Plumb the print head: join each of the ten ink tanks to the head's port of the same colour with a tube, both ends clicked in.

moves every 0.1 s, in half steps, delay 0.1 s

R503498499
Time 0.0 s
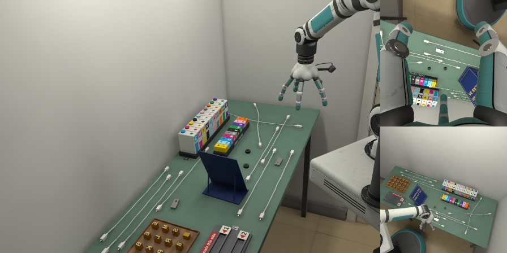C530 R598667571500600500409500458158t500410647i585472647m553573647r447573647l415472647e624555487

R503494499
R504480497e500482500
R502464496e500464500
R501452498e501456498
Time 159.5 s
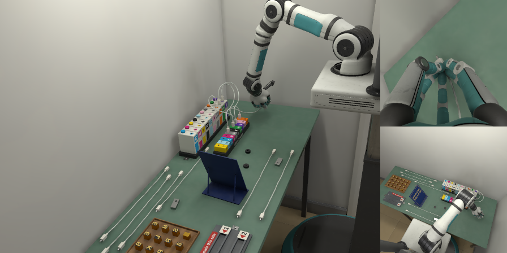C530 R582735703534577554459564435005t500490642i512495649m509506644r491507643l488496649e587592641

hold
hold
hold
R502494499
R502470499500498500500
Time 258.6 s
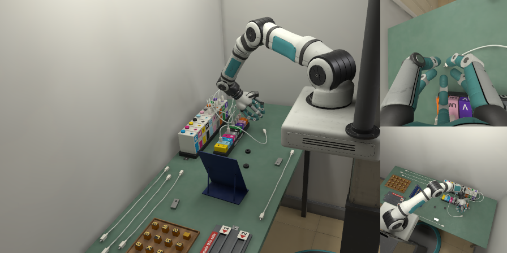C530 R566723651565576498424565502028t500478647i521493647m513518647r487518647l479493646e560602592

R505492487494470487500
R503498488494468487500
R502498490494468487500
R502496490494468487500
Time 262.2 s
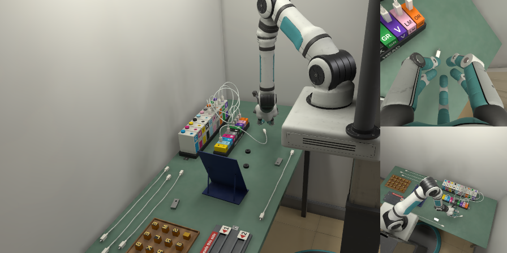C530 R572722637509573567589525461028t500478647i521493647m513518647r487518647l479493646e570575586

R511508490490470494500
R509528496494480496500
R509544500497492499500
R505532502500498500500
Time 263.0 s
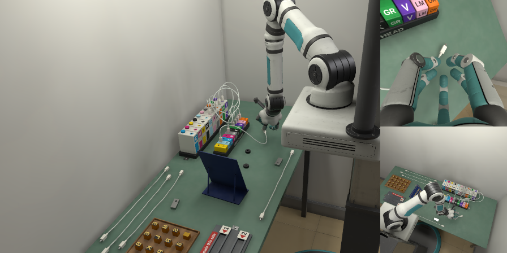C530 R574730636499577564595520478028t500478647i521493647m513518647r487518647l479493646e577580591

hold
R500516518
R499534536500498500500
R500542542
R500540542
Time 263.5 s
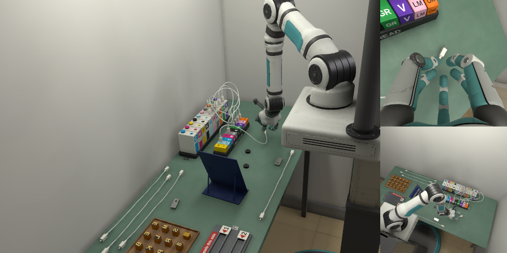C530 R574732639499577564595520478028t500478647i521493647m513518647r487518647l479493646e577584593

R500540542
R498538538500498500500
R499538525
R501536511
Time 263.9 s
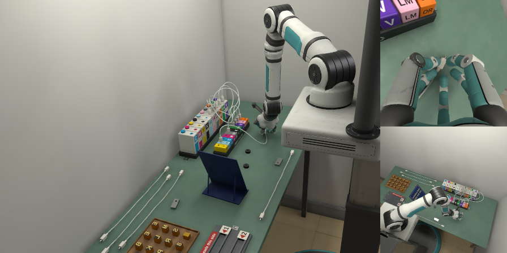C530 R574743650498577563596519479028t500478647i521493647m513518647r487518647l479493646e578594597

R501530502
R502526499
R503524501r493503504l492501504
R503522501t500502500i498501500m499498500r492503505l491502505
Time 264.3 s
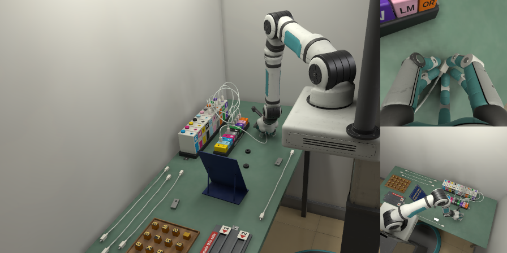C530 R573748651498577563596519479023t500478647i521493647m513518647r495514643l488492642e578599599

Rt500505500i495502500m497495500r494501505l494503505
Rt500505500r494500505l495504505
Rt500505500i495502500m496495500r491504505l495504505
Rt500506499i499500499m496495499l489502504
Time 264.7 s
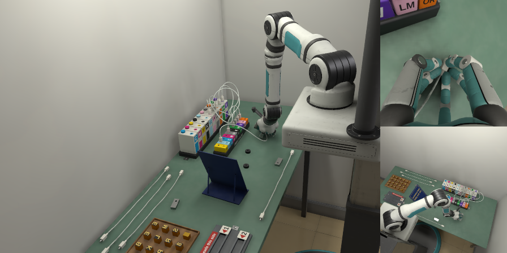C530 R574749651498578563596519479016t500481647i519494647m511515647r498511642l492492642e579600599

Rt500506499m495495499r490505504
Rt500507499i499500499m495494499
Rt500507499m494494498
Rt500508499m494493498
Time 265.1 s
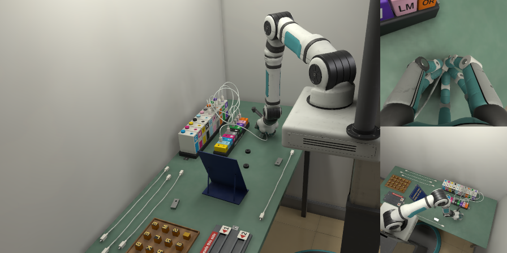C530 R574749652498577564596520479012t500484648i518494647m510512648r498511642l492493642e578600599

Rt500509499m496497498
Rt500507497i496502498m493494496r494501503l494502503
R502518499t500513492i487504494m488486490r499494499l503505499
Rt500518489i481506490m484480485r504488495l509507495
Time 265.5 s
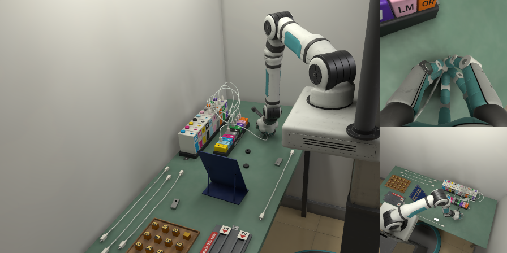C530 R573749652498577563596520479010t500486650i518494647m509510649r497511642l491493642e578600599

Rt500520488i480506488m483478483r505486493l511508493
R502516499t500516491i484505491m485482486r503489495l508506495
R502506499t500512494i491503496m489487491r499494498l503504499
R502490499t500510495i494502498m490489492r498496499l500504500
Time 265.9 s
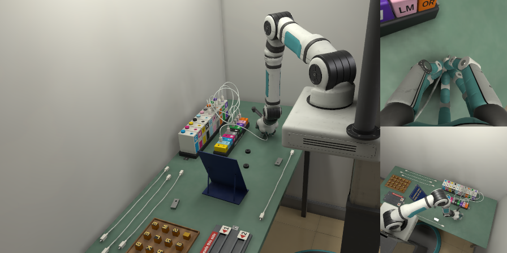C530 R573749652498577564596520479008t500487648i514495645m509509649r497510643l491494643e578600599

R502468499
R502444499t500511494i495502498m490487491r500495498l503504498
R503436496i494502497m490486490r501493497l504504497
R501440497t500513493i493502496m489485489r502492496l505504497
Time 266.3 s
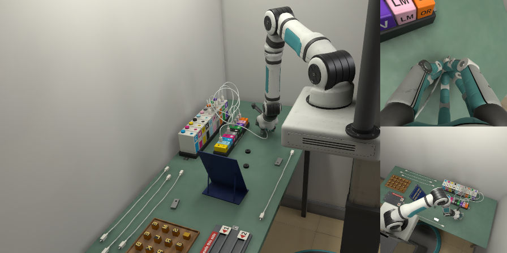C530 R573743652498577563596519479009t500487648i511497644m507511649r496511644l490494644e579593597

R501464497i492502495m488483488r502491495l506505496
Rt500514492i491503495r503490495l507505496
hold
hold
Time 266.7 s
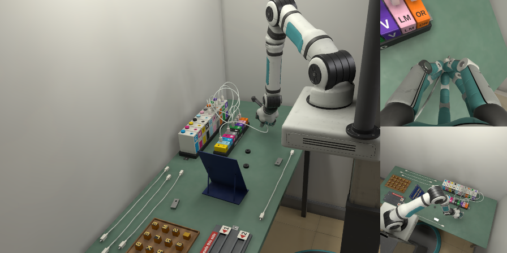C530 R574735652498577563596519479009t500488648i510497643m507511649r496511644l490494643e580586595

hold
hold
hold
R499468498502498499500
R496440497503494496500
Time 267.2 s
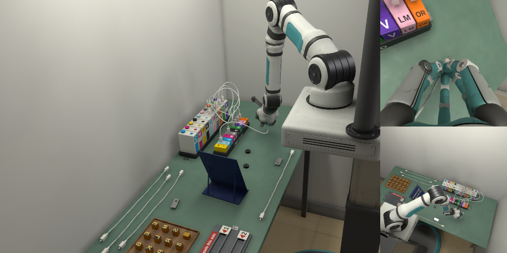C530 R574735652498577563596519479009t500488648i509497643m507511649r496511644l490495644e580586595

R496430495504486489500
R495434494505476482500
R493438494506472480500
R496440495508472479500
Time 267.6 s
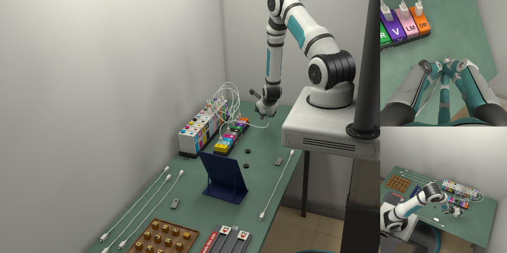C530 R572721651497576565599512490009t500488648i509498643m507511649r495511644l490495644e581574589

R496442495508472479500
R496446495508472479500
R496448495508472479500
R494448496508472479500
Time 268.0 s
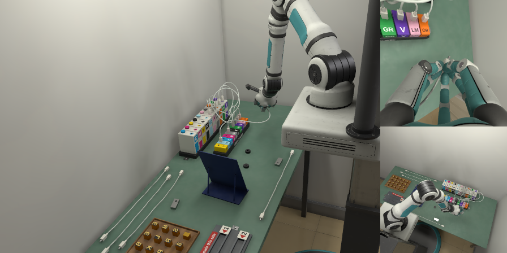C530 R571708651495573569599495512009t500488648i508498643m507511649r495511644l490494644e582564583

R493450494509474478500
R493452494509474478500
R492454493509474478500
R490454494509474478500
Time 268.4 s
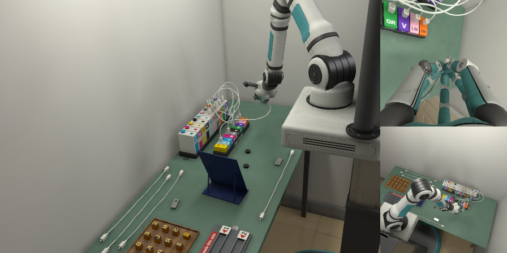C530 R569697650492569572592477532009t500488648i508498643m507511649r495511644l490494644e584557576

R488458493509472478500
R485460492510472480500
R482462491510474480500
R480464492509474478500
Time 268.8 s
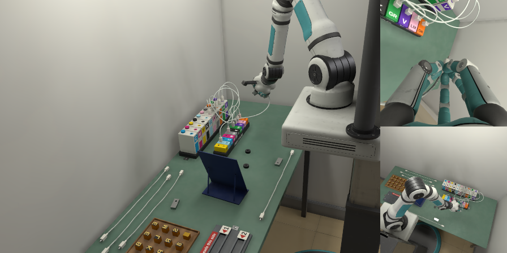C530 R566688649488566575578460548009t500488648i508498642m507511649r495511644l490494644e585551570

R477468489509474478500
R476472487509474478500
R473476486508474479500
R471482485508472479500
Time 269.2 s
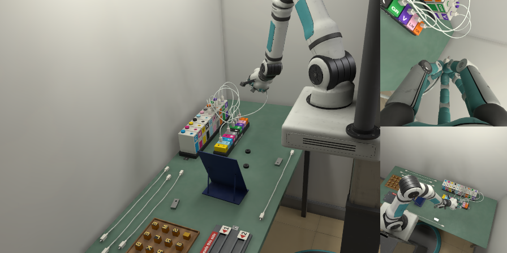C530 R561681647484562576559444558009t500488648i508498642m507511649r495511644l490494644e584547564

R471484485509472478500
R469488486508474479500
R468492484508474479500
R468494484508472479500
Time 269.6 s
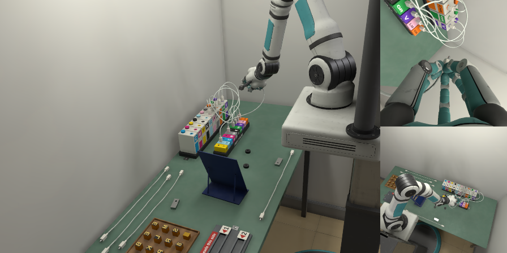C530 R554677643478561576535432564009t500488648i508498642m507511649r495511644l490494644e583545560

R466498485508472479500
R467498487509474478500
R467498487509474478500
R467498487510472480500
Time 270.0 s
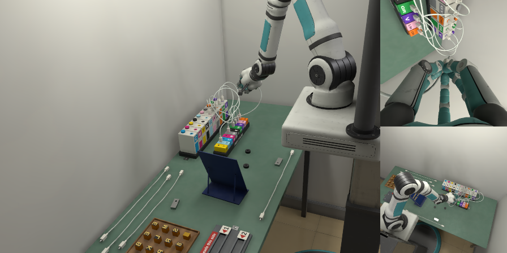C530 R546677640473560575509424564009t500488648i508498642m507511649r495511644l490494644e580545559

R466500490510472480500
R466498490510474480500
R466498490510474480500
R465498492512474479500
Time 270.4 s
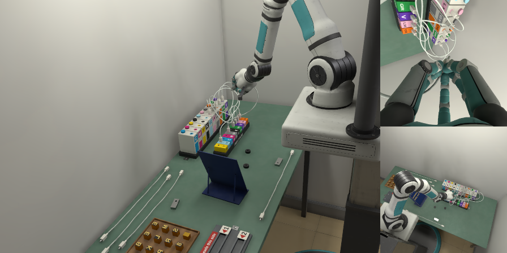C530 R538677638468560573483420558009t500488648i508498642m507511649r495511644l490494644e578545559

R464500495512474479500
R463500496513472481500
R463498498515474480500
R462498500515474480500
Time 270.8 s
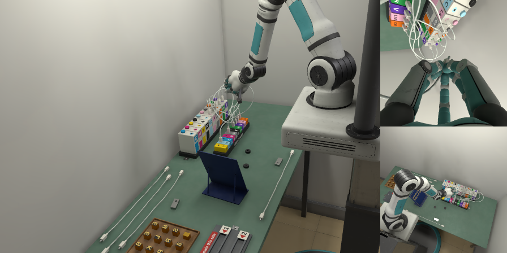C530 R529677637462558572459420544009t500488648i508498642m507511649r495511644l490494644e575547559

R462498505516474482500
R464500508516476482500
R461504507517476479500
R462510509517476479500
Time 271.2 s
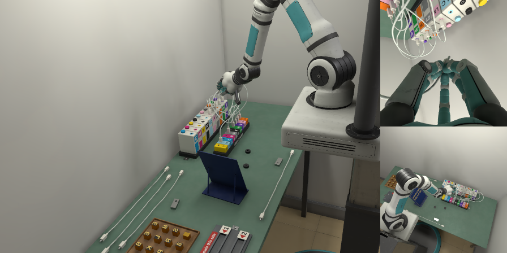C530 R520677638457556571440424525009t500488648i508498642m507511649r495511644l490494644e571549560

R467520509515476480500
R470528507514476478500
R476534505514478478500
R481540502513478476500
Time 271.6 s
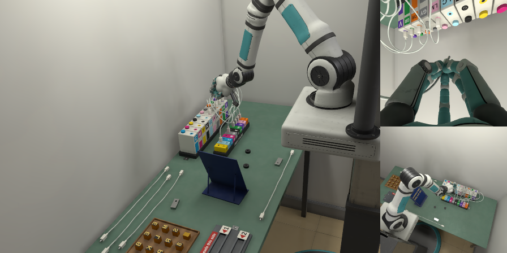C530 R513681640454555569427432506009t500488648i508498642m507511649r495511644l490494644e566554564

R487546504512478474500
R489550505513478476500
R490552507513478476500
R490552511515478475500
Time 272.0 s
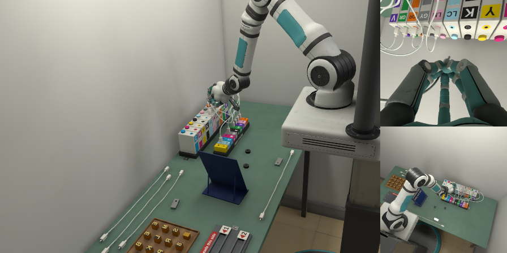C530 R508692641453558567415449484009t500488648i508498642m507511649r495511644l490494644e561562569

R484552518516478477500
R480552523515480480500
R478546528509488487500
R478534528t500515491i493502496m487481486r505489493l509506494
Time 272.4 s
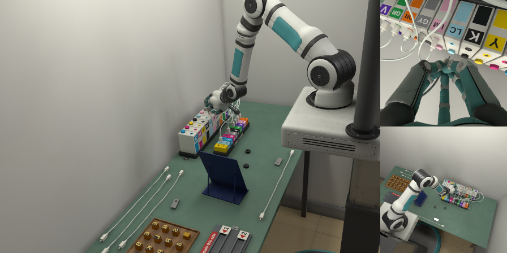C530 R504705645452559565412468464009t500488648i508498642m507511649r495511644l490494644e556572575

R488516517t500517490i491502494m486479484r506487491l511506492
Rt500515491i493502496m487481486r505489493l509506494
Rt500514492i495501497m488482487r504490494l507505495
R502498499
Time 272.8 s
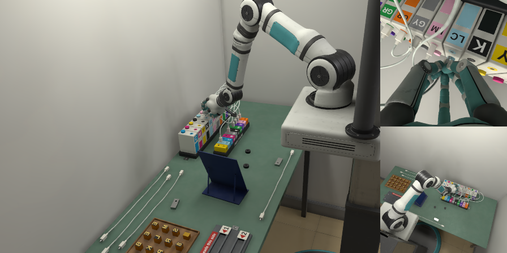C530 R501710649452559565412470463008t500488648i507498642m507511649r495511644l490495643e554578578

hold
hold
hold
R503504496503500501500
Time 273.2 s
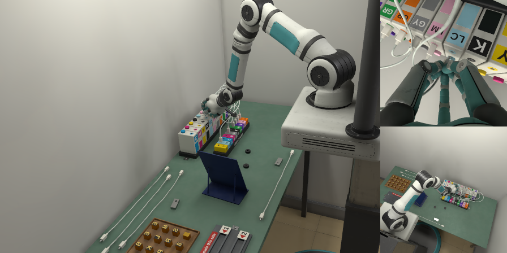C530 R501710649452559565412470463008t500488648i507498642m507511649r495511644l490495643e554578578

R505512496504500503500
R505516496504500503500
R503512496504500503500
R503512496504500503500
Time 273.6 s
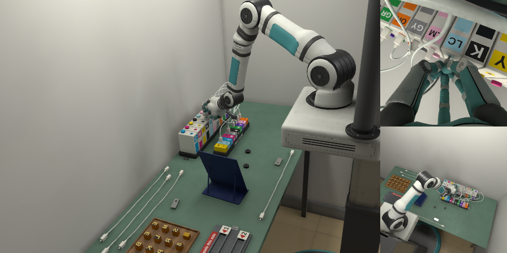C530 R501712649451556567413470462008t500488648i507498641m506511649r495511644l490495643e553581579

R505514496t500515491i494501497m487481486r505489493l509505494
R503512496t500516490i492502496m486479484r506488492l511506493
R503512496500500500500t500518490i491502495m486477483r507486491l513506492
hold
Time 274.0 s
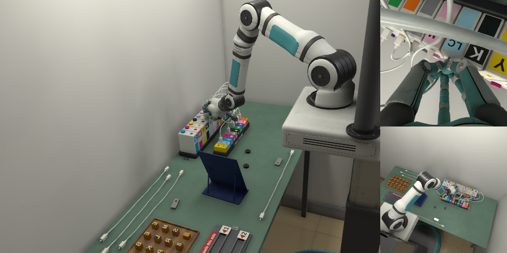C530 R501713649451554568413469461008t500489648i506499641m506511649r495511644l490495644e553583580

hold
R501508497r508486490
R501510497t500520487i488503491m484474479r510483487l517507488
R502516495t500525482i482505485m480469471r514477481l523509482
R504524494500500500500t500526482i481505485m479468470r515477480l524510481
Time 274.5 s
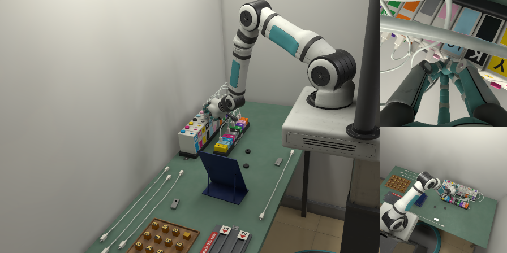C530 R501713649451554569413469461008t500489648i505499640m506511649r495511644l490495644e553583580

R505528491501500502500
R506532490501498502500i487503490r515476480
R506534490500498500500
R506532490
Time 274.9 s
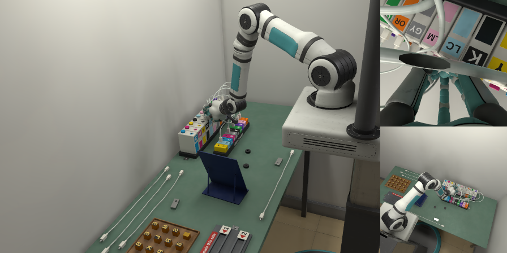C530 R502714648449550570414468460008t500490647i500501637m505511649r494511644l489496644e552586581

hold
R506530490494500496500
hold
hold
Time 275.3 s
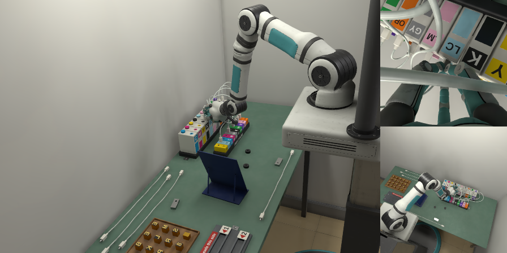C530 R502715648448547571415468459008t500490647i500501637m505511649r494512645l489496644e551588581

hold
R503518496487500491500
R497506504481500487500
R495496509484500490500t500520486i492501494m483471475r514479483l522507484
R496488511t500519487i493500495m483473476r513479483
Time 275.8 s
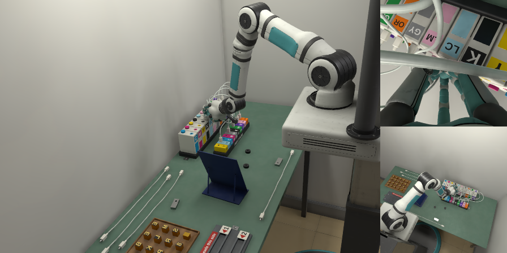C530 R501715648450554568413469461005t500492646i499502637m504510648r493512645l488496645e552585580

R496488511t500512491i498499499m488480483r509485489l516505489
Rt500500497i509495506m498494493r502496497l504502497
Rt500491500i517493510m505505498r496503502l494499502
R498492505t500490500i518493509m506507498r495505502l493499502
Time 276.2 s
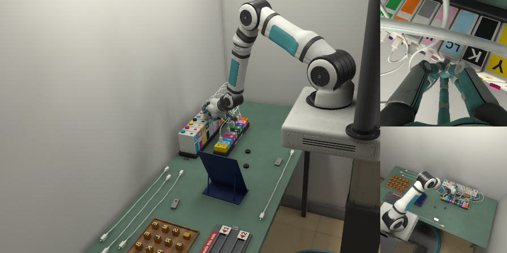C530 R501714649452558566412470463006t500490646i500501637m506509648r494511644l489495644e553582579

Rt500491501i517494509m504506500r494505503l492499503
Rt500496501i518494509r494504502
Rt500500501i519493510m501501501r498501501l498500501
R503502501t500501500i521492510
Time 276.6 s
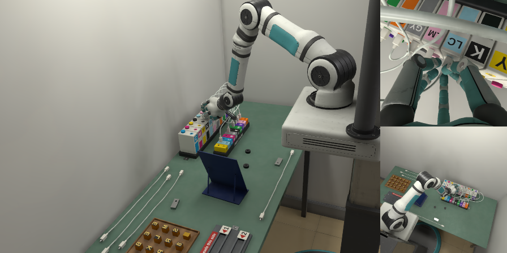C530 R500713649452557567413470462022t500480647i506499640m511515646r490515646l482494647e553582579

R507496492i523491511l501500500
R517488481i526490511m500501500r500500499l500500499
R528470465t500497500i507497502m501502500r499502500l498499500
R534458455i496501498r499502500
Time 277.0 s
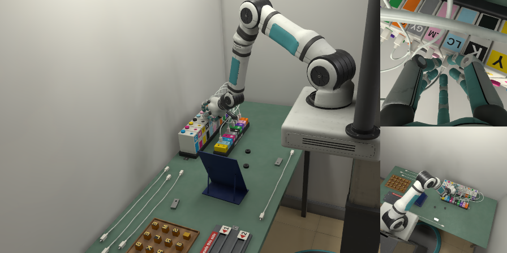C530 R502712647452557566412470462023t500481647i527491650m512516647r488516647l482494647e554580579

R523472469i491503496l498499500
hold
hold
hold
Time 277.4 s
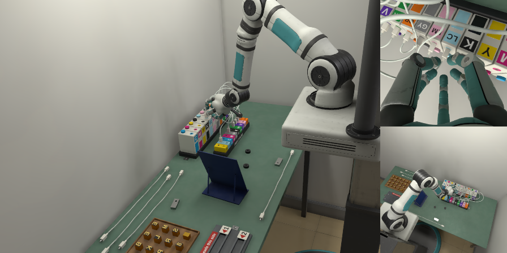C530 R506706641452557567412470462027t500478647i522492647m513517647r487517647l479493647e556573576

R494476483497496499500
R484454466494492496500
R471444449488486494500
R463448436484480490500
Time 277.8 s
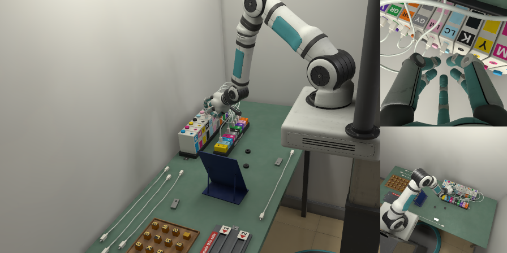C530 R505703639451558565413470461028t500478647i521493647m513517647r487518647l479493647e557568572

R458456431482478486500
R458468429483476484500
R458478431484476481500
R459486433485478478500
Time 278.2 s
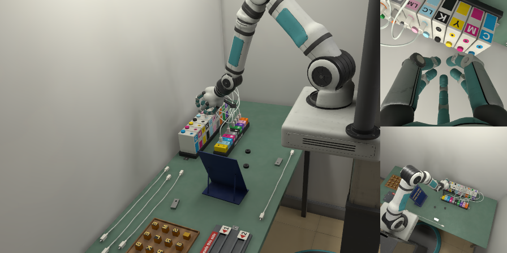C530 R495693623448571548418473450028t500478647i521493647m513517647r487518647l479493647e559556561

R459490433489478477500
R458494431491480476500
R458496429490482474500
R456498426491482471500
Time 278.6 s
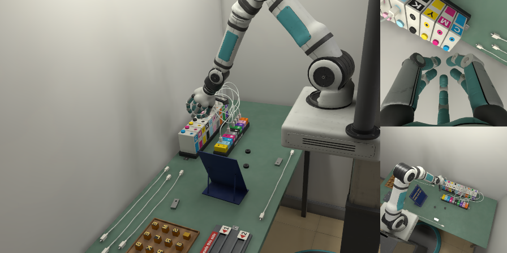C530 R486691607455583533422482439028t500478647i521493647m513517647r487518647l479493647e557552553

R456498426494480469500
R457500428499480470500
R462504434501482471500
R464508439504482471500
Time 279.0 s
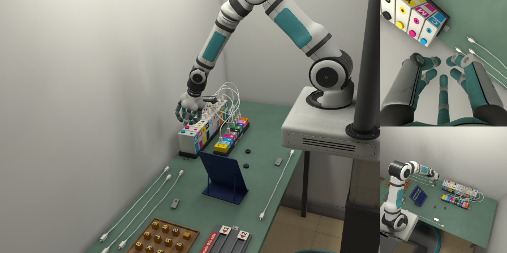C530 R476691591472593524430497429028t500478647i521493647m513517647r487518647l479493647e550553545

R466514443508482470500
R467520445510482471500
R468528447511484472500
R471536449513486472500
